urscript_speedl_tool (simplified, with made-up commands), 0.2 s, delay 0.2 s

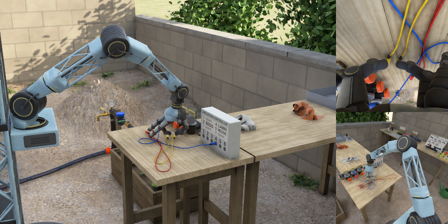R 24 853 2152, -10 97 21, -99 -7 -16, 18, tips 0 -22 158, 30 125 157, 0 19 160, -30 125 157. Camera 883, 0 32 95, 100 0 0

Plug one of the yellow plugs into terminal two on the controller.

speedl(in_tool([0.000, 0.000, 0.000, 0.00, 0.00, 0.00]), a=5)
rq_move(226)
set_thumb([0.000, 0.000, 0.000])
set_index([0.000, 0.000, 0.000])
set_middle([0.000, 0.000, 0.000])
set_ring([0.000, 0.000, 0.000])
